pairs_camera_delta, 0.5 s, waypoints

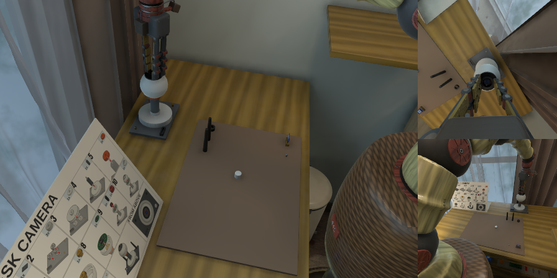R -162 -207 1106, -8 71 70, -74 -51 43, 32. Camera 829, 6 -72 -69

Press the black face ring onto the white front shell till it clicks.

position x=-1 y=-2 z=-2 rotation rx=-0.4 ry=+0.4 rz=-0.5 grip=-12
